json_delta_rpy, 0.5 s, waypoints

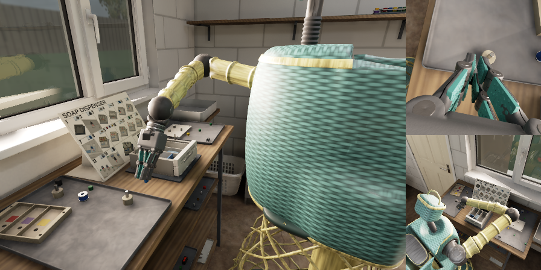R 463 263 989, -5 52 -85, 99 10 1, 7. Base. Camera -57 735 1397, 48 -79 -37, -85 -52 -1

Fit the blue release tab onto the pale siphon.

{"arm": {"position": {"x": 38.2, "y": -178.8, "z": 52.0}, "rotation": {"roll": 0.4, "pitch": 0.5, "yaw": 4.9}, "grip": 0.00}}
